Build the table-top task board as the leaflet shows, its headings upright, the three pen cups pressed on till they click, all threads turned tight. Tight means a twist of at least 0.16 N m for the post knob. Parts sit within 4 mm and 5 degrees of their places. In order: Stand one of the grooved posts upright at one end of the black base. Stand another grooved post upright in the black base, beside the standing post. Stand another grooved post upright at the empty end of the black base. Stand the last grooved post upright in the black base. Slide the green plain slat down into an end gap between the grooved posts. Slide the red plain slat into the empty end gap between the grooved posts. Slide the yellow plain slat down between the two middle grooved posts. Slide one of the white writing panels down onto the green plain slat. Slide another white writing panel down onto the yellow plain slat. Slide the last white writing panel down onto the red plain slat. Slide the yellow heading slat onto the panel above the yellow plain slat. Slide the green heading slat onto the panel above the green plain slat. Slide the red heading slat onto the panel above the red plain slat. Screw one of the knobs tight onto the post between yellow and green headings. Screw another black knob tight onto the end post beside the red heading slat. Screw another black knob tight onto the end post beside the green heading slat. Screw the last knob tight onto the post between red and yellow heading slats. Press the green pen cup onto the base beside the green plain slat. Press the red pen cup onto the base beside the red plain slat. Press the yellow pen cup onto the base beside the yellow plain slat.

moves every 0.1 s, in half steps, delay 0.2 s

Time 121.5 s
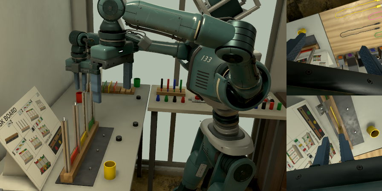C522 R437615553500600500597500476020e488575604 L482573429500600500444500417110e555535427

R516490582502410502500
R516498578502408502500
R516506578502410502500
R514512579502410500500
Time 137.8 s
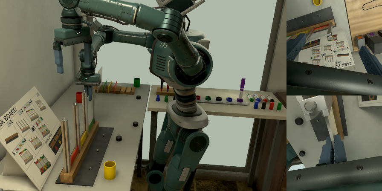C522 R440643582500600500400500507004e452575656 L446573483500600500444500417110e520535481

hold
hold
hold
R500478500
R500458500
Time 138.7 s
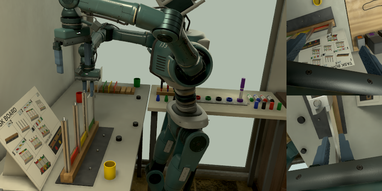C522 R439635582500600500400500507020e452572656 L446573483500600500444500417110e520535481

R494446523
R488450549500504500500
R484462584500514500500
R481476613500526500500
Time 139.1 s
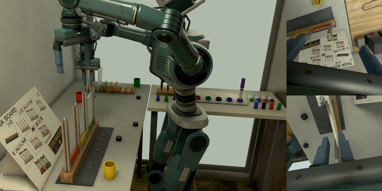C522 R439623585500600500400500507020e454566659 L446573483500600500444500417110e520535481

R483488625500546500500e539494607
R487496626500566500500
R491500623500580502500
R491504625500586502500
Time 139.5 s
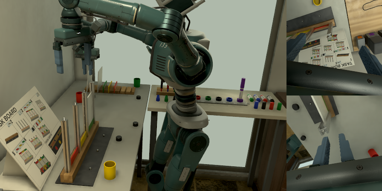C522 R435617607500600500404500528020e460564678 L446573483500600500444500417110e520535481

R493508625500586500500
R495510625500586500500
R497510624500586500500e571518571
R497512624500586500500e571516561
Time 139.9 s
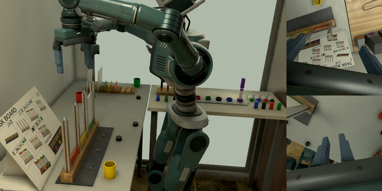C522 R434617635499600500440499580020e473567700 L446573483500600500444500417110e520535481

R497514626500586502500
R499514624500586502500
R499516624498586500500
R499516624498586500500
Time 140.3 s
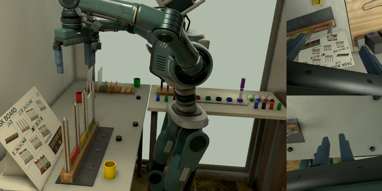C522 R433620663498600500502500600020e490572714 L446573483500600500444500417110e520535481

R499518624498586500500
R499518622498586502500
R497520622498586502500
R497520622498584500500
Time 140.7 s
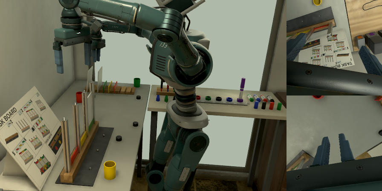C522 R434624691497600500564502577020e503578721 L446573483500600500444500417110e520535481

R497522624498580500500
R497524622498572502500
R495526623500554502500
R494530621500534500500
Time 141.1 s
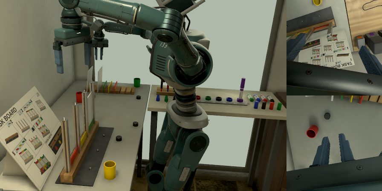C522 R433628718497600500597503523020e510581723 L446573483500600500444500417110e520535481

R493536613500516500500
R490540597
R492542562
R495540529
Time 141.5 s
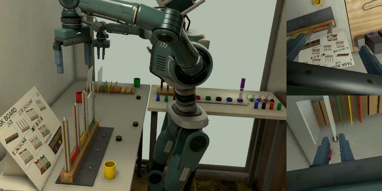C522 R433635745497600500600503492020e507581722 L446573483500600500444500417110e520535481

R495524509502498502500
hold
hold
hold
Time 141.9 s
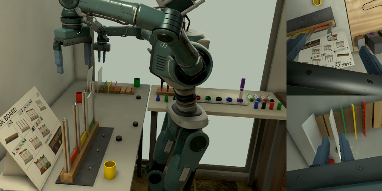C522 R432643754496600501600504493020e502581720 L446573483500600500444500417110e520535481

R496518474
R494538454500498500500
R493548461
R496548476500500500496
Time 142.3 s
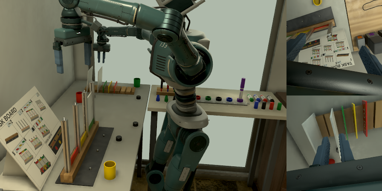C522 R432644752496600501600504493020e502582720 L446573483500600500444500417110e520535481

R496546490
R497542496
R498526500
hold
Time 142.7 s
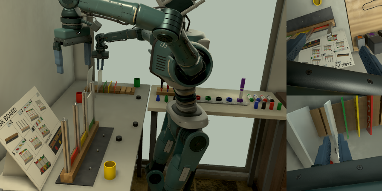C522 R431655746496600501600504493016e502583720 L446573483500600500444500417110e520535481

hold
R500498500500500502484
R500500500
hold
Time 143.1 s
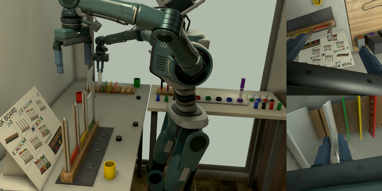C522 R431658746496600501600504493016e501584720 L446573483500600500444500417110e520535481

hold
R500500500
hold
hold
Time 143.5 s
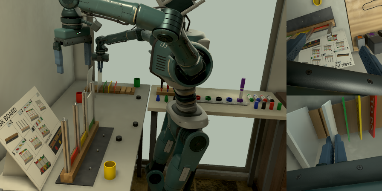C522 R431658746495600501600505493004e502583720 L446573483500600500444500417110e520535481

R500476498
R501450494
R499432470
R496428440500498500500
R492438408500492498500
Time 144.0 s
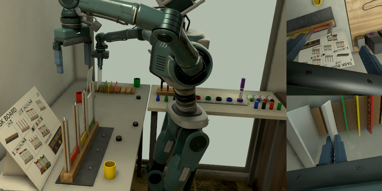C522 R431651744495600501600505493004e503583721 L446573483500600500444500417110e520535481

R491452388500482498500
R491460380500462500500
R491464376502444500500
R493466375502432498500
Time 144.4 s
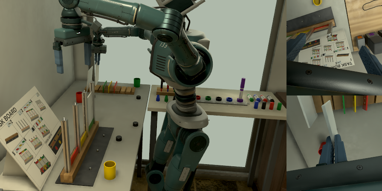C522 R429638723496600502600504504004e507581722 L446573483500600500444500417110e520535481

R492466373502422498500
R495464375502418498500e457484483 Le500500500
R495462377504420497500e452478478
R497460377502420498500
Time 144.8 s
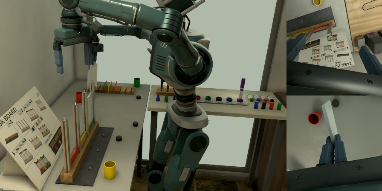C522 R427631696496600501583503555004e502580720 L446573483500600500444500417110e520535481

R499460378502420498500
R500458380502420498500
R499456378502420498500
R501456378502420500500e436470444
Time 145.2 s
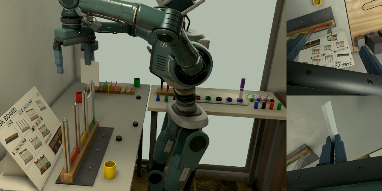C522 R426622669497600501536500593004e490576714 L446573483500600500444500417110e520535481

R502456380500420500500e438466438
R504456382500420498500
R504454382500420498500
R506454381502420500500
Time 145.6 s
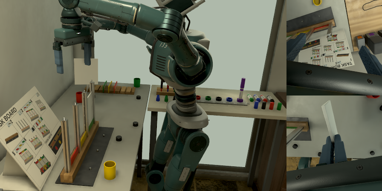C522 R426612642498600501474498597004e475570702 L446573483500600500444500417110e520535481

R508454379500420500500
R508456379500420498500
R510456381500422498500
R512456380500428500500e476466395
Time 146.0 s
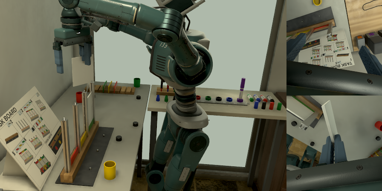C522 R427602615499600501423499564004e463564683 L446573483500600500444500417110e520535481

R513458378500436500500e491450392
R513460378500452500500e501454386
R515462378498470500500
R518466379498486500500
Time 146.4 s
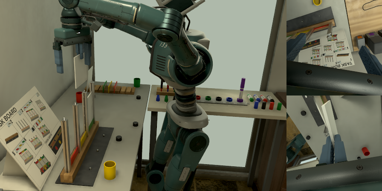C522 R430593588500600501401500517004e457556659 L446573483500600500444500417110e520535481

R520472379
R520484381
R520496391
R514514427
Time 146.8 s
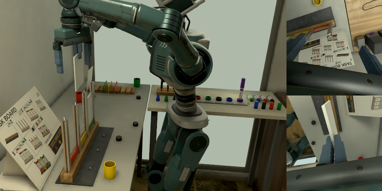C522 R433586561500600501400500507004e459551632 L446573483500600500444500417110e520535481

R506526462
R500520488
hold
hold
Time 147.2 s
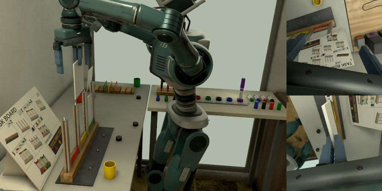C522 R436589547499600501400499507004e465552614 L446573483500600500444500417110e520535481

hold
R500502502
R500506502
R500510502
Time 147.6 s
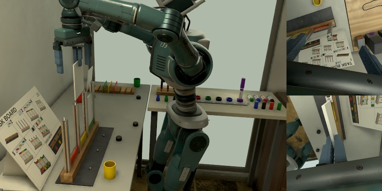C522 R436589547499600500400499508004e465553614 L446573483500600500444500417110e520535481

R502510502
R502510500
R500510500
R500512500
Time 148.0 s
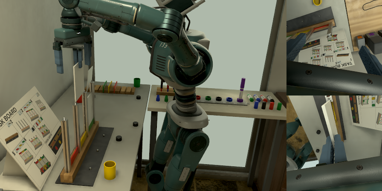C522 R436592547499600500400499508004e464553615 L446573483500600500444500417110e520535481

R500512500
R500510500
R500510500
R500510500
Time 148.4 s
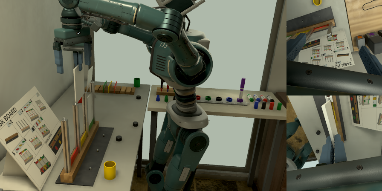C522 R436594547499600500400499508004e463555616 L446573483500600500444500417110e520535481

hold
hold
R500500502
hold
hold
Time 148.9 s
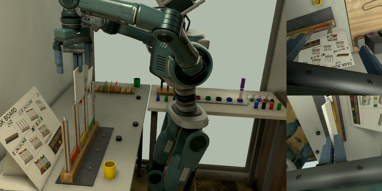C522 R436596547499600500400499508004e463555616 L446573483500600500444500417110e520535481

R500524500
R500552498
R500570498
R500576500
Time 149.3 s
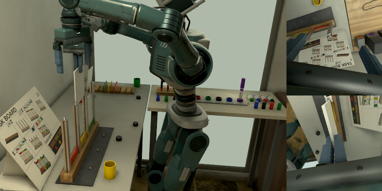C522 R436598547499600500400499508004e462556617 L446573483500600500444500417110e520535481

R500582502
R500586500
R500588500
R500588500
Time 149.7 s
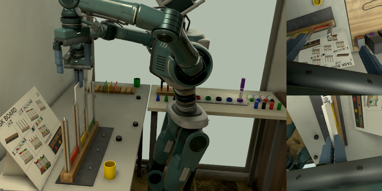C522 R436615547499600500400499508004e459565619 L446573483500600500444500417110e520535481

R500582500
R500572500
R500552500
R500530500
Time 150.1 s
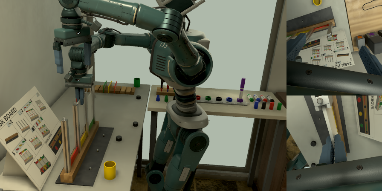C522 R437635547500600500400500507004e457574620 L446573483500600500444500417110e520535481

R500512500
hold
hold
R500500500500500500516
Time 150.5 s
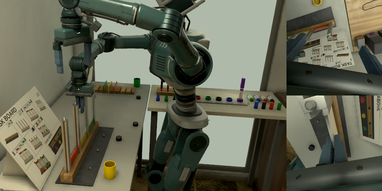C522 R437643547500600500400500507004e457579620 L446573483500600500444500417110e520535481

hold
hold
hold
hold
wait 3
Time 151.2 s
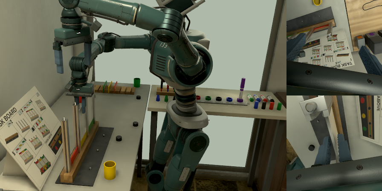C522 R437643547500600500400500507020e457579620 L446573483500600500444500417110e520535481

R500478500
R500456498
R500446498
R500444500
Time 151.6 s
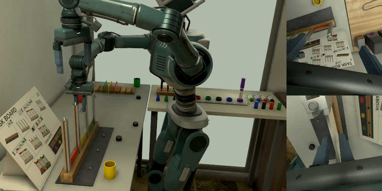C522 R436639547499600500400499507020e457578620 L446573483500600500444500417110e520535481

R500442502
R499442504
R495446527
R489450555
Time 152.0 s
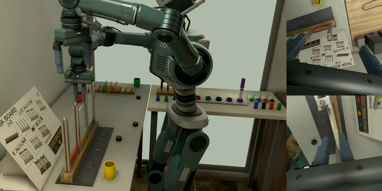C522 R437627547499600500400499507020e457571620 L446573483500600500444500417110e520535481

R483464588502500500500
R477478614504500499500
R475490624506500499500e488486610
R477498626506500501500e496488608
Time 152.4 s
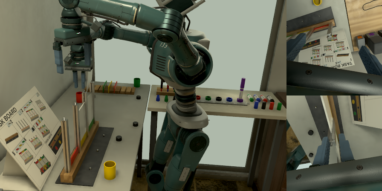C522 R434617562499600501400499507020e455565631 L446573483500600500444500417110e520535481

R477504628508500501500
R478508630510500500500
R480510629512500500500
R479512627513502502500
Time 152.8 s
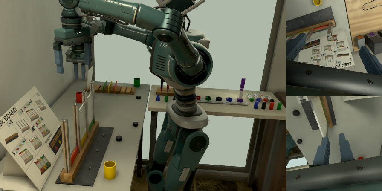C522 R429617590499600506400498507020e454563656 L446573483500600500444500417110e520535481

R479514627511502502500
R481514627510500500500
R481516627512500500500e536508577
R481516627513500502500e539506570
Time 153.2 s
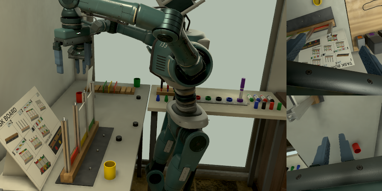C522 R425620619498599514400497508020e459565677 L446573483500600500444500417110e520535481

R483516625511500502500e542508568
R483518627511500502500
R483520627511500502500
R485520626510500500500
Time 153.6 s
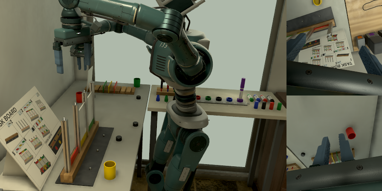C522 R421623647497598522400495507020e468567693 L446573483500600500444500417110e520535481

R485520626510502500500
R485522626511502502500
R487522626511500502500
R487522626511500502500e538508530
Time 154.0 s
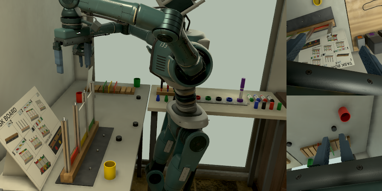C522 R418628675496596529400494508020e478572705 L446573483500600500444500417110e520535481

R487524624511500502500
R487524624
R489528624504500501500
R491530621
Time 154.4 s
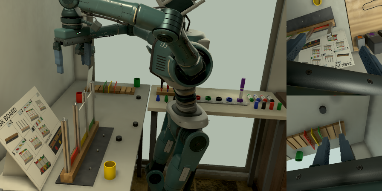C522 R415633703495593536401492507020e487574712 L446573483500600500444500417110e520535481

R491534613
R490536597
R494538562
R497536527
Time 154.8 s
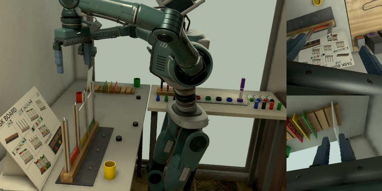C522 R414640730495593537401492507020e491578715 L446573483500600500444500417110e520535481

R497522507
hold
hold
hold
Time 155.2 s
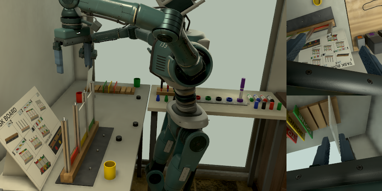C522 R413646736495593537401492507020e490580714 L446573483500600500444500417110e520535481

R499506520
R502512544
R503516554500500502500
R503520550
R502528534
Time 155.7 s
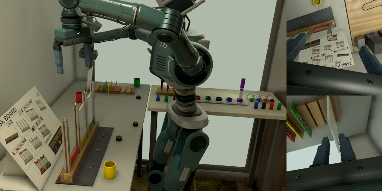C522 R413648741495593537401492507020e490581714 L446573483500600500444500417110e520535481

R498536513500500500496
R497538505
R496532501
R498518500
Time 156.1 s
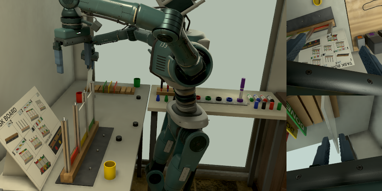C522 R414654748494593537401491507020e488583713 L446573483500600500444500417110e520535481

R500506500
hold
R500500500500500500484
hold
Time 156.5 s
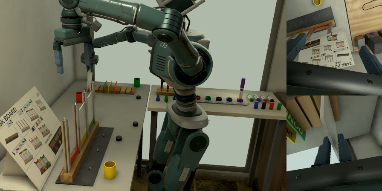C522 R413658748494593537401491507016e487584712 L446573483500600500444500417110e520535481

hold
hold
hold
hold
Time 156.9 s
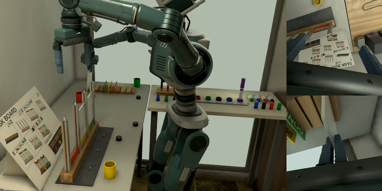C522 R413658748494593537401491507005e486584712 L446573483500600500444500417110e520535481

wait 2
R502476500e505486505
R499452494e512478510
R485432474e502476500
R465426451
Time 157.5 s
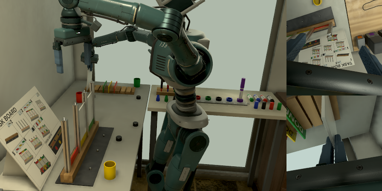C522 R413655748494593537401491507004e487583713 L446573483500600500444500417110e520535481

R445432428
R438448421
R445464430
R461478450
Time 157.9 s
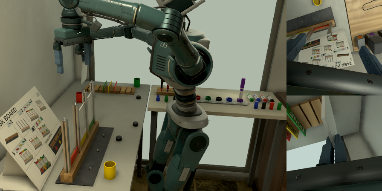C522 R404640736494593537401491507004e483578710 L446573483500600500444500417110e520535481

R479490475
hold
hold
hold
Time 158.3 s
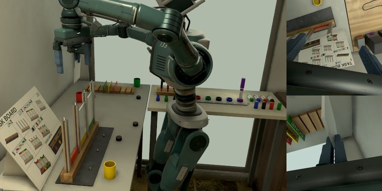C522 R397636727494593537401491507004e475576703 L446573483500600500444500417110e520535481

B500501500
B501505500
B504513500
B506521500
B507525500
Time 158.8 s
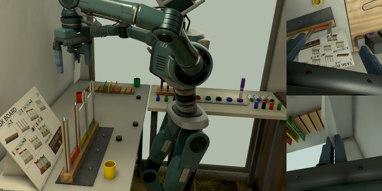C522 R397636727494593537401491507004e475576702 L446573483500600500444500417110e520535480

B507523500
B505516500
B502507500
hold
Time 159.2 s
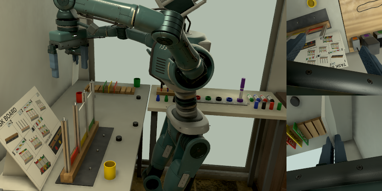C522 R396636716494593537401491507004e474576692 L445573472500600500444500417110e519535470

hold
hold
hold
hold
